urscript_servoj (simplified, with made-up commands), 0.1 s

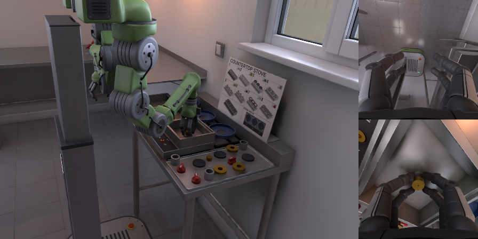R joints -31 -11 43 82 116 152 105, 405 -1 68, 0 -1 -100, 74 67 -1, 17, tips 19 -16 147, 18 16 146, -18 16 147, -18 -16 146. L joints 88 -61 86 85 124 143 -141, 90 454 121, 0 0 -100, 100 6 0, 60, tips 18 38 147, 18 -38 146, -18 -38 146, -18 38 146. Torso joints 751. Base. Camera -204 -1093 728, 41 80 -43, 90 -43 5
right: servoj([-0.5474, -0.1949, 0.7488, 1.4378, 2.0230, 2.6573, 1.8399])
right: rq_move(222)
right: set_thumb([0.019, -0.016, 0.147])
right: set_index([0.018, 0.016, 0.146])
right: set_middle([-0.018, 0.016, 0.147])
right: set_ring([-0.018, -0.016, 0.146])
left: servoj([1.5348, -1.0651, 1.5091, 1.4842, 2.1576, 2.5001, -2.4609])
left: rq_move(135)
left: set_thumb([0.018, 0.038, 0.147])
left: set_index([0.018, -0.038, 0.146])
left: set_middle([-0.018, -0.038, 0.146])
left: set_ring([-0.018, 0.038, 0.146])
set_torso([0.751])
set_base([0.000, 0.000, 0.0000])

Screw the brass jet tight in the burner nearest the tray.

right: servoj([-0.5495, -0.2458, 0.8455, 1.3688, 2.0745, 2.5929, 1.3714])
right: rq_move(221)
right: set_index([0.018, 0.017, 0.146])
right: set_middle([-0.018, 0.017, 0.147])
right: set_ring([-0.018, -0.017, 0.147])
left: rq_move(134)
left: set_index([0.018, -0.039, 0.147])
left: set_middle([-0.018, -0.039, 0.147])
left: set_ring([-0.018, 0.039, 0.147])
set_base([0.000, 0.000, 0.0001])
